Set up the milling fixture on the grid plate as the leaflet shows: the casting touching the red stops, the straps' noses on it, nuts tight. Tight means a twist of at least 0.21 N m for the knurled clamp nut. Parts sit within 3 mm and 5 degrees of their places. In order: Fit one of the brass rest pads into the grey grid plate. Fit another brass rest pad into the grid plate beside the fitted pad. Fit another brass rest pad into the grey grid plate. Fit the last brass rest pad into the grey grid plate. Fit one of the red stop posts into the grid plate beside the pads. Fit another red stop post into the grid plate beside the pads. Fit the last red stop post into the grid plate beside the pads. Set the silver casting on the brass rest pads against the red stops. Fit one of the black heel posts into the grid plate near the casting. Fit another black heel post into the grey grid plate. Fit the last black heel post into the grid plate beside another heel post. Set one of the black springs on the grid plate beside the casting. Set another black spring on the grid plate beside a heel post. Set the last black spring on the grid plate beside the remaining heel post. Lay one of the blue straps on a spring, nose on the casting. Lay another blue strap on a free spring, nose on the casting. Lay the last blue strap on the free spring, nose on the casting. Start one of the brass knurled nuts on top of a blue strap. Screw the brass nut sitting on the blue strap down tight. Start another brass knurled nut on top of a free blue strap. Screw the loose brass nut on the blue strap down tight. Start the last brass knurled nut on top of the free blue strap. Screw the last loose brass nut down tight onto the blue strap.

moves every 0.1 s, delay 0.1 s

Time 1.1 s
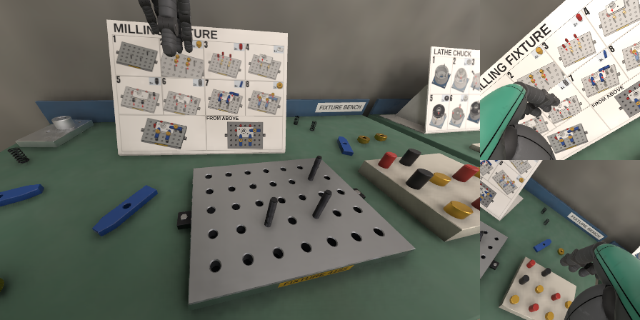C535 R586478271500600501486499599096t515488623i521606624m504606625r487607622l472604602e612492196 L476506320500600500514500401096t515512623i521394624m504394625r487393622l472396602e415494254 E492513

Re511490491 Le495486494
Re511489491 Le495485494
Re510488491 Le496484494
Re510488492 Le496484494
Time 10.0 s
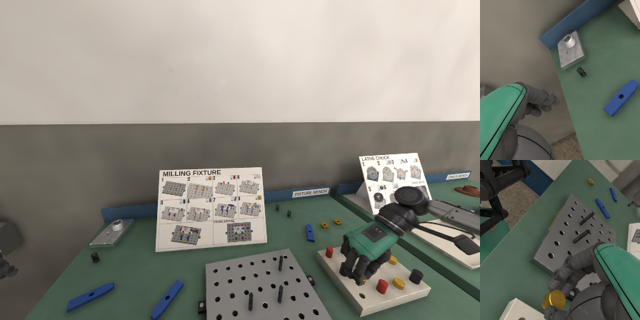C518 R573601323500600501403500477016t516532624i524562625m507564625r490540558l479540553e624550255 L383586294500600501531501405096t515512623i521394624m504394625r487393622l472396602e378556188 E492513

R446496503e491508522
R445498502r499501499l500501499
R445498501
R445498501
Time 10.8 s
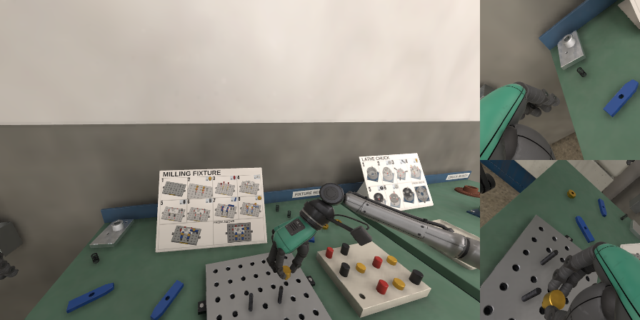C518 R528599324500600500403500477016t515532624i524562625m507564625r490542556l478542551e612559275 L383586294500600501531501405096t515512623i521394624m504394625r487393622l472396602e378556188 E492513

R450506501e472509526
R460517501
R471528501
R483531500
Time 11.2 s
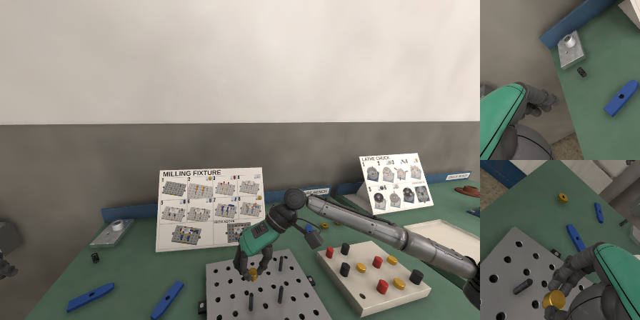C518 R507606325500600500403500477016t515532624i524562625m507564625r490542556l478542551e599564287 L383586294500600501531501405096t515512623i521394624m504394625r487393622l472396602e378556188 E492513

R493528500
R499518500
hold
R501500500t502518494m499489495r500501500
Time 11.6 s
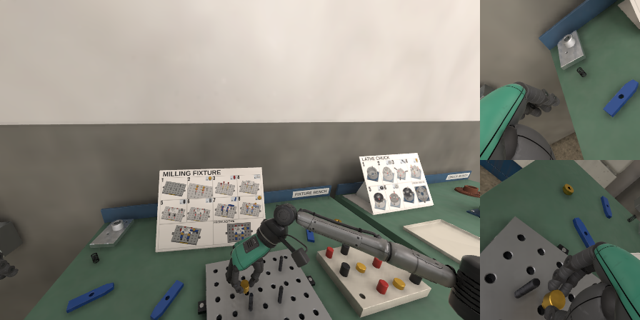C518 R505614325499600500403499477016t515532624i524562625m507564625r490542556l478542551e597568287 L383586294500600501531501405096t515512623i521394624m504394625r487393622l472396602e378556188 E492513

R500500500
hold
R502501501
R505503502
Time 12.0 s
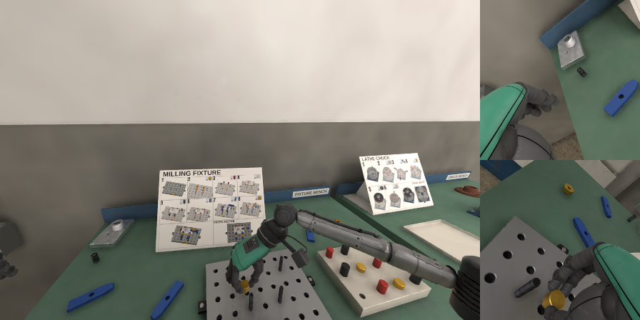C518 R505614325499600500403499477016t516532624i524562625m506563625r490543556l478542551e597568287 L383586294500600501531501405096t515512623i521394624m504394625r487393622l472396602e378556188 E492513

hold
R501501501
R500503500
R500507500
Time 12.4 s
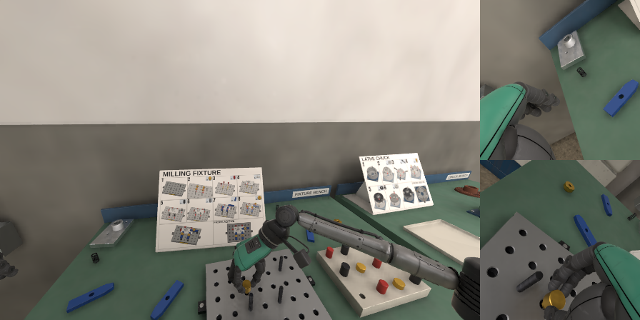C518 R506616326499600500403499477016t516532624i524562625m506563625r490543556l478542551e597568287 L383586294500600501531501405096t515512623i521394624m504394625r487393622l472396602e378556188 E492513

R500510500
R500511500
R500507500
hold
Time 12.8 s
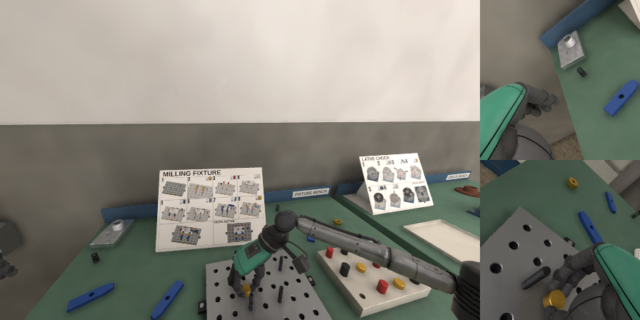C518 R506619326499600500403499477016t516532624i524561625m506563624r490543556l478542551e597570287 L383586294500600501531501405096t515512623i521394624m504394625r487393622l472396602e378556188 E492513

hold
R500501500
Rt501515495i498493498m500492497
Rt500506498i499497499m500497499
Rt500499500i500501500m500501500
Rt500499500
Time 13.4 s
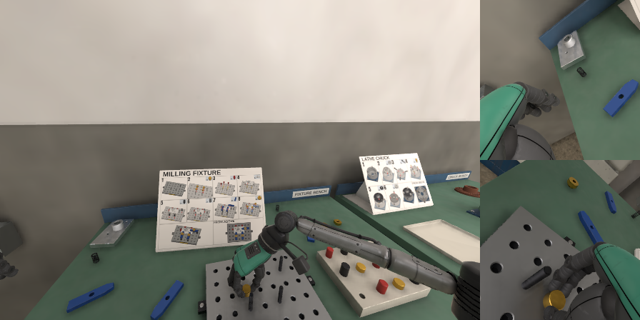C518 R506619326499600500403499477016t516531624i524562625m506563624r490543556l478542551e597570287 L383586294500600501531501405096t515512623i521394624m504394625r487393622l472396602e378556188 E492513

Rt500499500i500502500m500502500
Rt500498500i500503500m500502500
Rt500495500i500506500m500506500r500500501l500500501
R500500500t500489500i500511500m500511500r500498503l501498503
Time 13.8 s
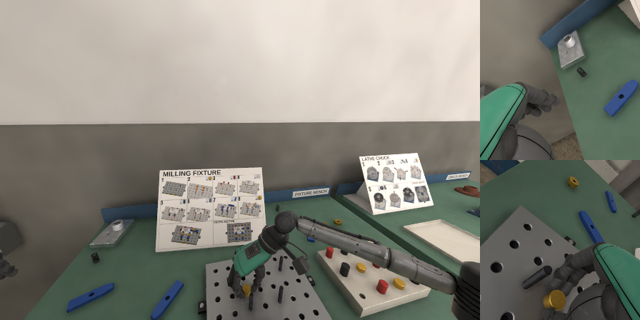C518 R506620326499600500403499477024t516528624i524566625m506566625r490543556l478542551e597570287 L383586294500600501531501405096t515512623i521394624m504394625r487393622l472396602e378556188 E492513

Rt499491500m500509500r500497504l500499503
Rr500497505l501498505
Rr500499506l500500503
Ri500501501m500500501l500500503
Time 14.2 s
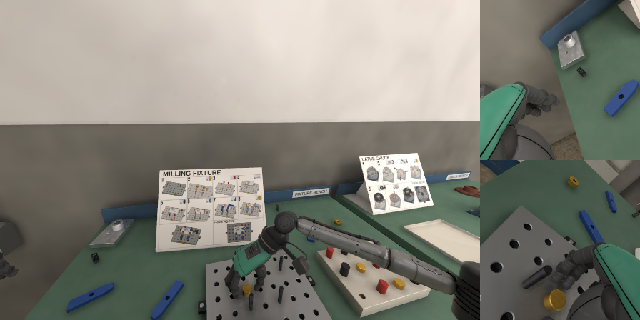C518 R506620326499600500403499477041t515519624i524575625m506575625r490540562l479540556e597570287 L383586294500600501531501405096t515512623i521394624m504394625r487393622l472396602e378556188 E492513

R501498500r500501503l500500502
R502489500r500500502
R504478501500501500500
R516473506500504500500r500500501l500500501
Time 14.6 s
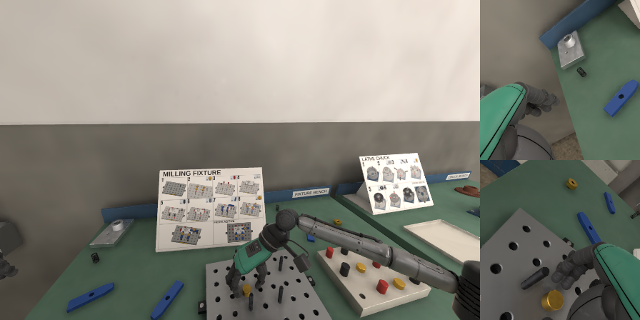C518 R506617326499600500403499478042t515518624i524576626m506575626r490540565l478540558e597569286 L383586294500600501531501405096t515512623i521394624m504394625r487393622l472396602e378556188 E492513

R529473510500507500500e520483490
R540477513500510500500
R546480514499512499500l501499501
R548482515499512499500
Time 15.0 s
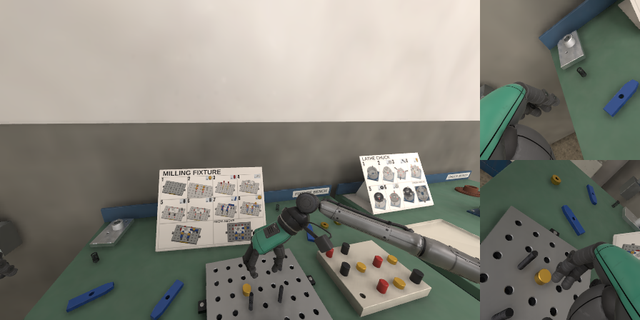C518 R523604331499600500400499492042t515518624i524575626m506575626r490540566l478540559e608561280 L383586293500600501531501405096t515512623i521394624m504394625r487393622l472396602e378556188 E492513

R547483515500512499500
R538486512500510500500
R528490509499507500500
R516495505
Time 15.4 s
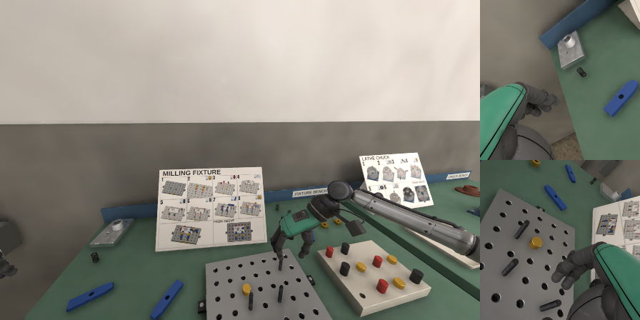C518 R539598337499600500400499507042t515518624i524575626m506575626r490540566l479539560e614557273 L383586294500600501531501405096t515512623i521394624m504394625r487393622l472396602e378556188 E492513

R505498502500501499500
hold
hold
B500500499
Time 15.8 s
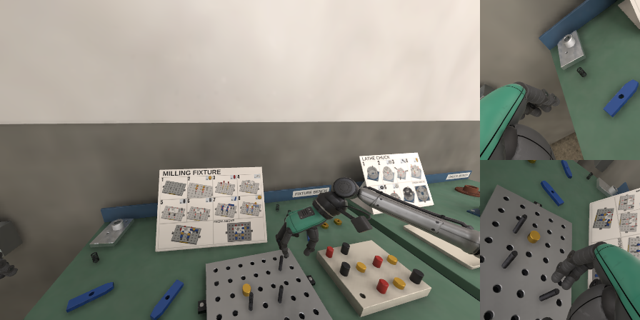C518 R541598337500600500400500508042t515518624i524575626m506575626r490540566l479539560e615557272 L383586293500600501531501405096t515512623i521394624m504394625r487393622l472396602e378556188 E492513

B504501490
B511503474
B517504458
B520505451
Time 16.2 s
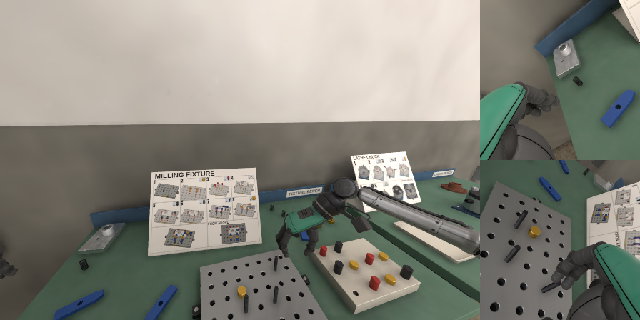C518 R541598337500600500400500508042t515518624i524575626m506575626r490540566l479539560e615557273 L383586294500600501531501405096t515512623i521394624m504394625r487393622l472396602e378556189 E492513

B519505453
B514504464
B507502482
hold
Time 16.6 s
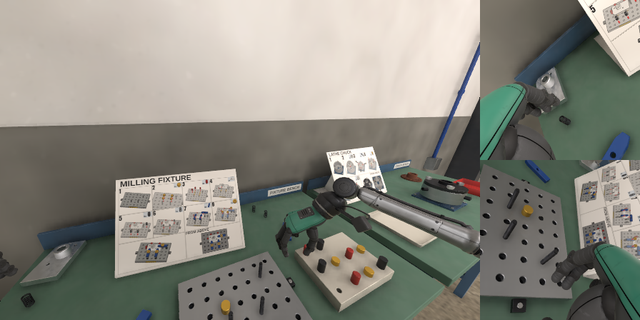C518 R541598337500600500400500508042t515518624i524575626m506575626r490540566l479539560e615557272 L383586293500600500531500405096t515512623i521394624m504394625r487393622l472396602e379555186 E492513

R501498497
hold
hold
hold
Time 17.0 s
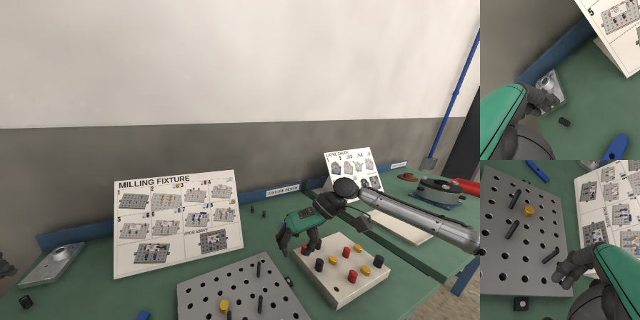C518 R541598337500600500400500508042t515518624i524575626m506575626r490540566l479539560e615557273 L383586294500600501531501405096t515512623i521394624m504394625r487393622l472396602e378556188 E492513

hold
hold
E499501
E486516
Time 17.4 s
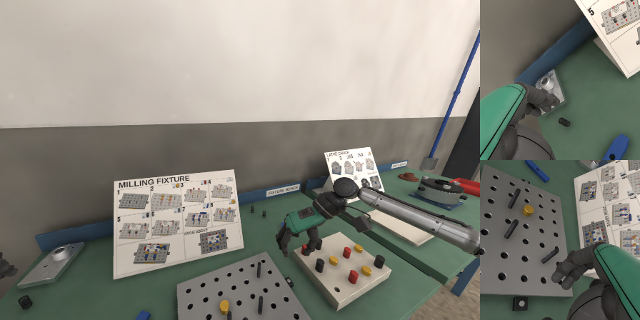C518 R541598337500600500400500508042t515518624i524575626m506575626r490540566l479539560e615557272 L383586293500600501531501405096t515512623i521394624m504394625r487393622l472396602e378556188 E492513

E463543
E440571
E431582
E441571
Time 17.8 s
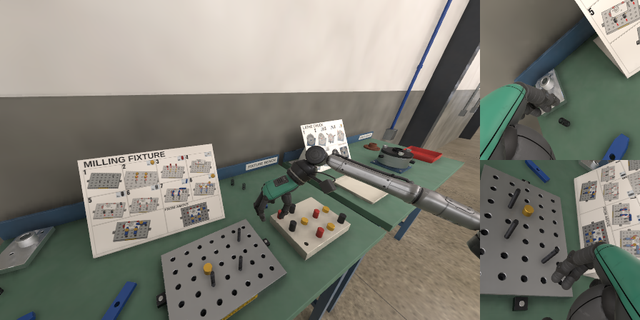C529 R522593342500600500400500491042t515518624i524575626m506575626r490540566l479539560e605552291 L373581274500600501546501411096t515512623i521394624m504394625r487393622l472396602e386551169 E483524

hold
hold
hold
hold
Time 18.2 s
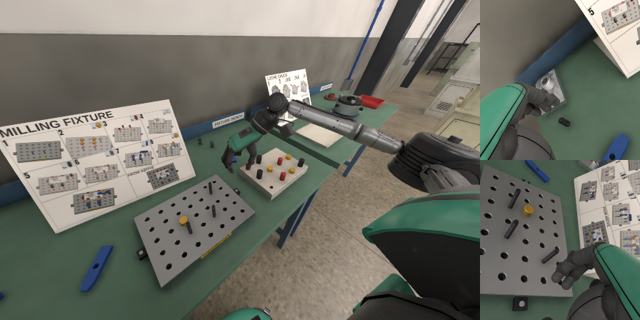C540 R502589346500600500403500475042t515518624i524575626m506575626r490540566l479539560e593548308 L367576253500600501560501420096t515512623i521394624m504394625r487393622l472396602e396546152 E474535

hold
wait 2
R508501506500502500500
R518503512500505500500
R528505519500508500500
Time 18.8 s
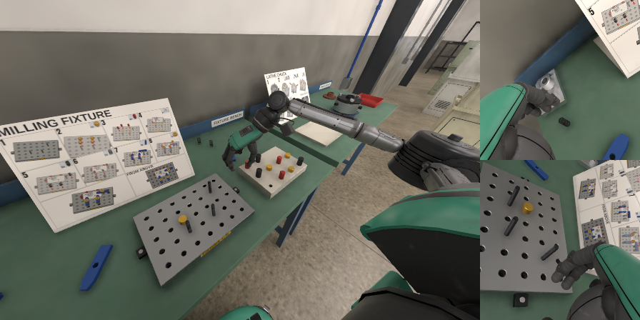C540 R506589348500600500402500478042t515518624i524575626m506575626r490540566l479539560e595547307 L367576253500600501560501420096t515512623i521394624m504394625r487393622l472396602e397546152 E474535

R536506525500510500500
R540507528500511500500
R540507528500512500500
R538510527500511500500
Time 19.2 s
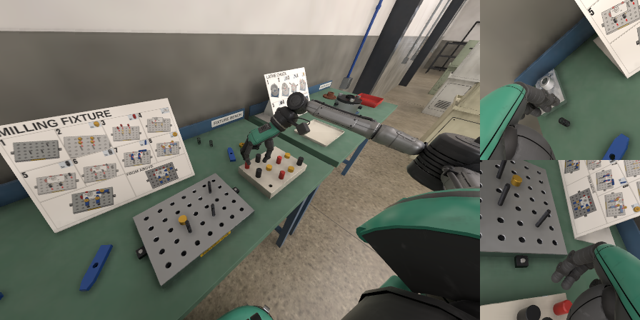C540 R522592360500600500400500494042t515518624i524575626m506575626r490540566l479539560e601546302 L367576253500600501560501420096t515512623i521394624m504394625r487393622l472396602e397546152 E474535

R534514524500510500500
R523519516500507500500
R511520507
R503513502
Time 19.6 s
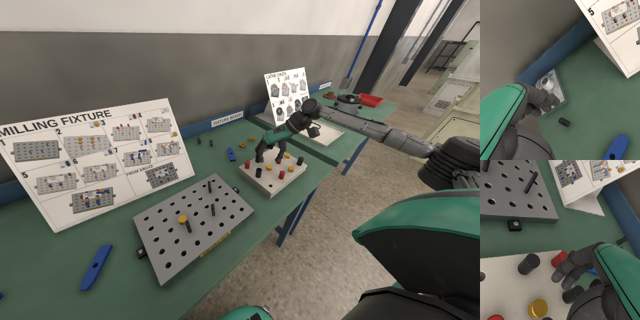C540 R532599367499600499400500505042t515518624i524575626m506575626r490540566l479539560e602546301 L367576253500600501560501420096t515512623i521394624m504394625r487393622l472396602e396546152 E474535

hold
hold
hold
R500500500
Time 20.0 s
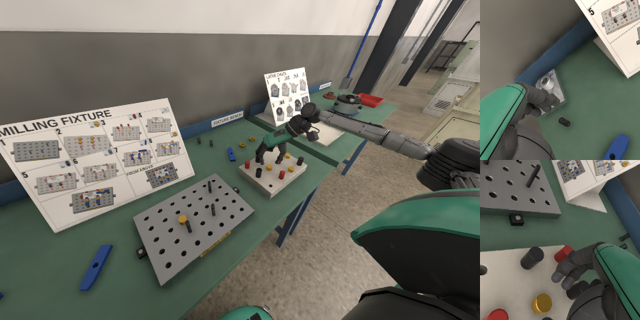C540 R532601368500600500400500505042t515518624i524575626m506575626r490540566l479539560e602547301 L367576253500600501560501420096t515512623i521394624m504394625r487393622l472396602e397546152 E474535

R500501500t500502501i500496500m500497500
R500503498t500504501i500494500m500495500
R500505496501501500500t500505500i500494500m500494500
R501509497t500506500i500495500m500495500
R501511498t500506499i499496499m500497499
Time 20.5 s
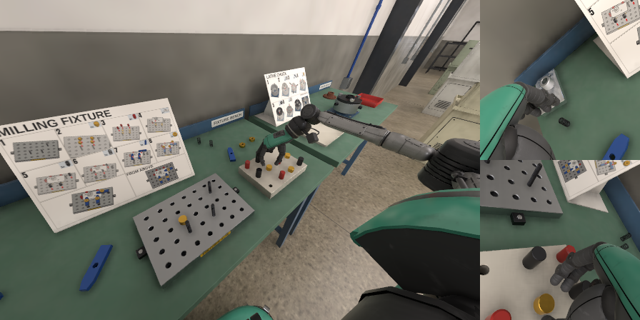C540 R532603367500600501400500505032t515522625i524570626m506570626r490540566l479539560e603546300 L367576253500600501560501420096t515512623i521394624m504394625r487393622l472396602e397546152 E474535

R500510499t500502500i500499500m500499500
R499507500t500501500
R500504500
hold
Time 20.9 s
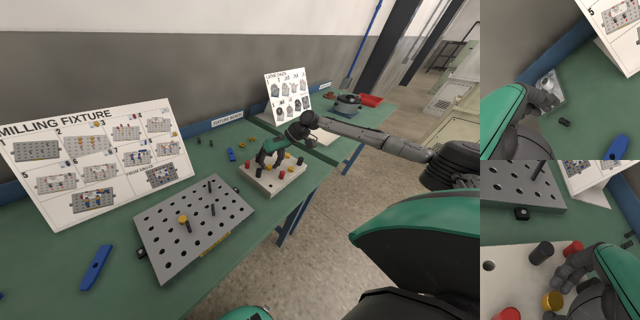C540 R532607366500600501400500505027t515526625i524568626m506568625r490540566l479539560e603547300 L367576253500600501560501420096t515512623i521394624m504394625r487393622l472396602e397546152 E474535

hold
hold
Rt500505500i500493500m500494500
hold
Rt500505500i500493500m500494500
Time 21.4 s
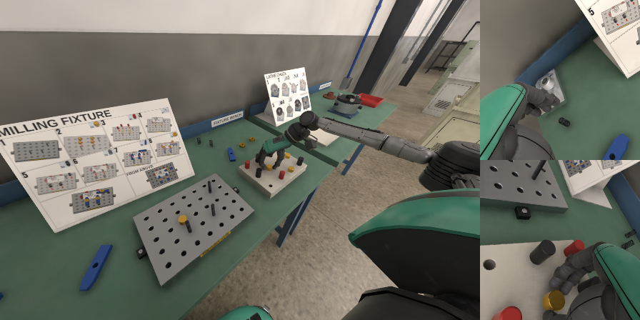C540 R532607366500600501400500505023t515528625i524565626m506566626r490540566l479539560e603547300 L367576253500600501560501420096t515512623i521394624m504394625r487393622l472396602e397546152 E474535

Rt500500499i500495500m500494500
Rt500506499i499496499m500497499
Rt501514496i498493497m500495497r500500497l500500498
R500500500t502523493i498491496m500492496
Rt502523492i498490496m500491496r500500497l501500497
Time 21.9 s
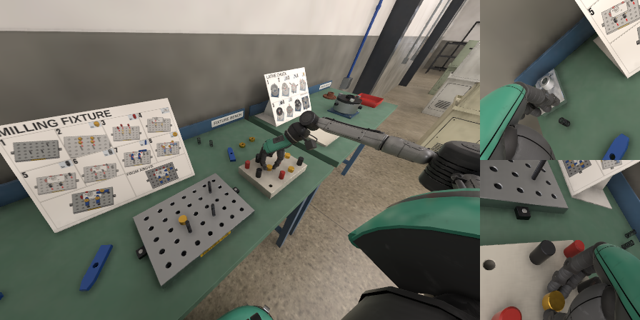C540 R532607366500600501400500505018t515529625i524561626m506562626r490540566l479539559e603547300 L367576253500600501560501420096t515512623i521394624m504394625r487393622l472396602e397546152 E474535

R500493500i498489496m499490495r500500497l501501497
R499481500r500500497
R496471498r500500497l500500498
R490466494m500490496r500500497l500500498
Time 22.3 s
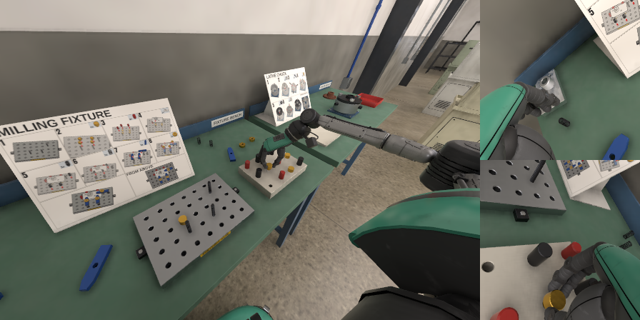C540 R532603366500600501400500505016t515531624i524561625m506562625r490540562l479540556e603546300 L367576253500600501560501420096t515512623i521394624m504394625r487393622l472396602e397546152 E474535

R481468488
R472474481r500501497l500501498e498494503
R463483477e496496505
R458490474
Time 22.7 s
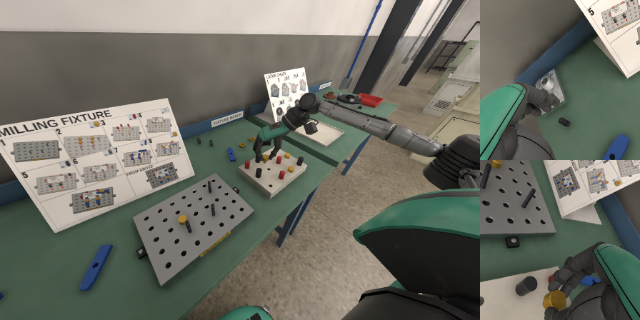C540 R524590361500600501400500505016t515531624i524561625m506562625r491540559l479540553e603544300 L367576253500600501560501420096t515512623i521394624m504394625r487393622l472396602e396546152 E474535

R455496471t503521493r499501499l500501498
R453499470
R453500470
R453500470r500501499l500501499
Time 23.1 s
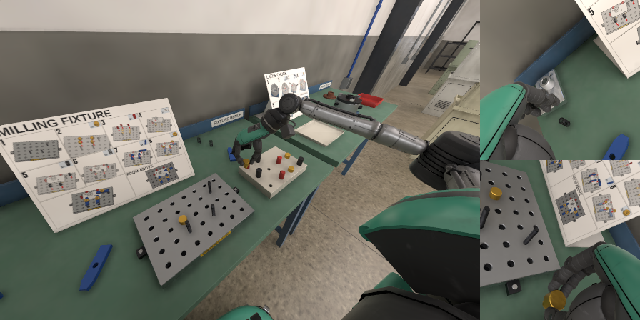C540 R505588349500600501400500505016t515531624i524561625m506562625r490541557l478541551e599545304 L367576253500600501560501420096t515512623i521394624m504394625r487393622l472396602e397546152 E474535

R453500470
R454501469e474507517
R454500470e469506518
R453500470e465507518
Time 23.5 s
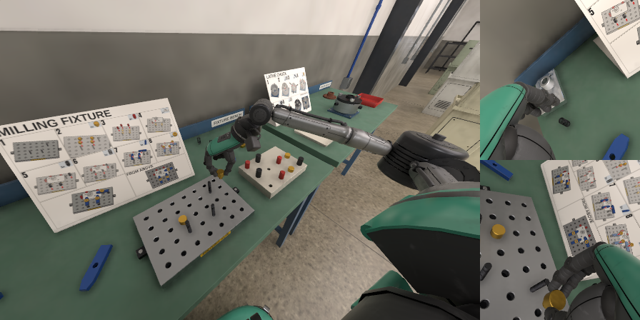C540 R482588334500600500400500506016t515531624i524561625m506562625r490542556l478542551e585550313 L367576253500600501560501420096t515512623i521394624m504394625r487393622l472396602e397546152 E474535

R454502470
R456506471
R462514476
R471525481
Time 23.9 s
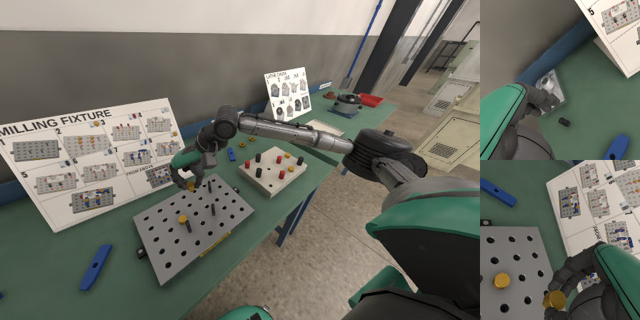C540 R465590322500600500400500505016t515531624i524561625m506562625r490542556l478542550e572553318 L367576253500600501560501420096t515512623i521394624m504394625r487393622l472396602e397546152 E474535

R482531488
R491531494
R498522498
R500510499
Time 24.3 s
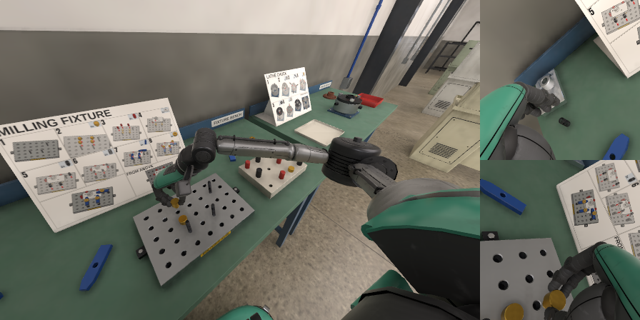C540 R456602317500600500400500506016t515531624i524561625m506562625r490542556l478542550e564559319 L367576253500600501560501420096t515512623i521394624m504394625r487393622l472396602e397546152 E474535

R501502500
hold
hold
hold
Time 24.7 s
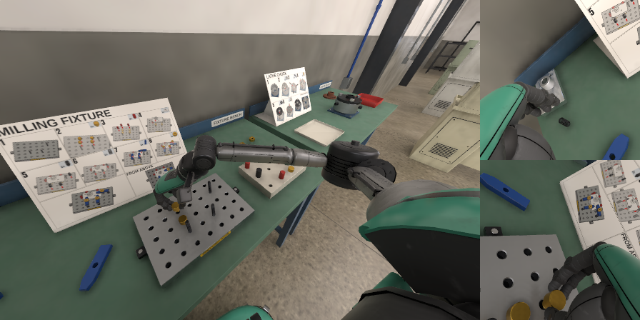C540 R456604316499600500400499505016t515531624i524561625m506562625r490542556l478542550e564560318 L367576253500600501560501420096t515512623i521394624m504394625r487393622l472396602e397546152 E474535

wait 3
R500501500
R499503500499500500500
R499506500
R500508500
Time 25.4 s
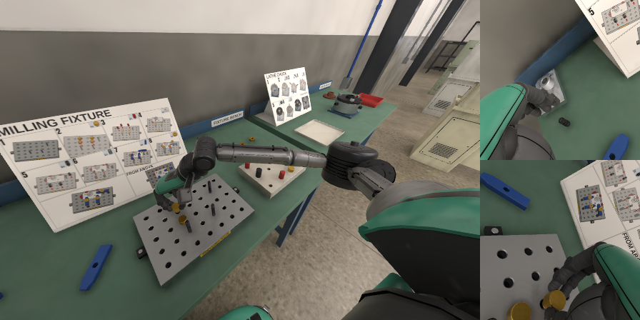C540 R455606316499600499400500505016t515531624i524561625m506562625r490542556l478542550e564561318 L367576253500600501560501420096t515512623i521394624m504394625r487393622l472396602e397546152 E474535

R501510500
R501510500e501500499
R500507500
hold
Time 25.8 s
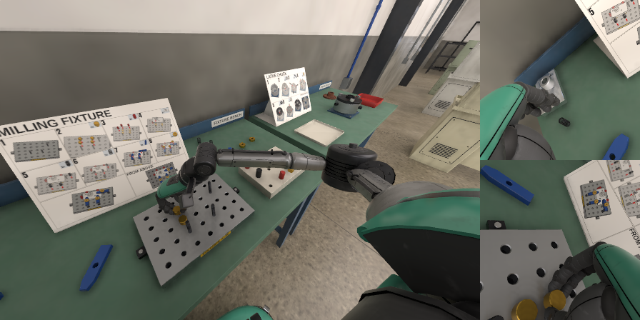C540 R455610317499600499400500505016t515531624i524561625m506562625r490542556l478542550e564562318 L367576253500600501560501420096t515512623i521394624m504394625r487393622l472396602e397546152 E474535

hold
R501500500
Rt502516495i499491497m500492497r500501500
Rt501506499i500497499m500497499
Rt500499500i500501500m500501500r500499500
Rt500499500i499501500m500501500r500499500
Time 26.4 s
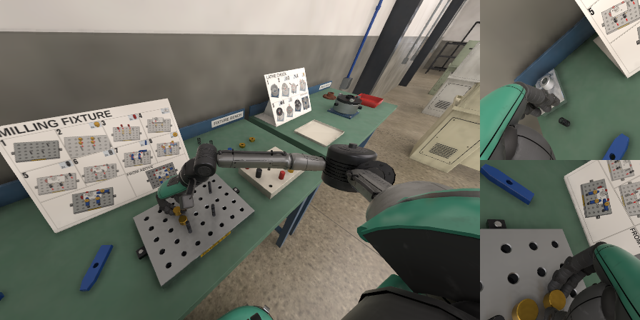C540 R455610317499600499400499505019t515529624i524563626m506564626r490542556l478542550e564562318 L367577253500600501560501420096t515512623i521394624m504394625r487393622l472396602e397546152 E474535

Rt500498500i499502500m500502500
Rt500498500i500502500m500502500
Rt500494500i500507500m500505500r500500501l500499501
Rt500490500i500513500m500511500r500498503l501497503
Ri500510500r500499506l500499504
Rr500499504l501498504
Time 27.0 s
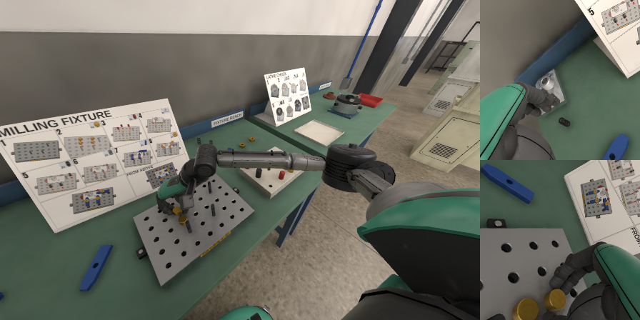C540 R456610317500600499400500505031t515524624i524570626m506569626r490541557l478541552e564562318 L367577253500600501560501420096t515512623i521394624m504394625r487393622l472396602e397546152 E474535

Rm500502500r500500503l500499505
Rr500500502
R500498500r500500502l500500503
R500488500r500500502l501500502
